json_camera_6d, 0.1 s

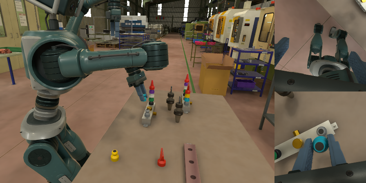R 32 28 889, 35 93 13, -43 29 -85, 27. L -122 -311 986, -2 94 34, 31 33 -89, 110. Base. Camera 457, 2 -94 -34
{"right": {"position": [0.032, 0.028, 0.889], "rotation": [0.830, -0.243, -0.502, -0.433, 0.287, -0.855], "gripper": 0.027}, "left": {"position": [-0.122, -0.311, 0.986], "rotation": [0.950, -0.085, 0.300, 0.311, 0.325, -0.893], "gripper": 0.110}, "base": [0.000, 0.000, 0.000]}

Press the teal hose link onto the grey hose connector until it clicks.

{"right": {"position": [0.029, 0.030, 0.891], "rotation": [0.832, -0.239, -0.501, -0.433, 0.287, -0.855], "gripper": 0.000}, "left": {"position": [-0.122, -0.311, 0.985], "rotation": [0.950, -0.086, 0.300, 0.311, 0.325, -0.893], "gripper": 0.110}, "base": [0.000, 0.000, 0.000]}
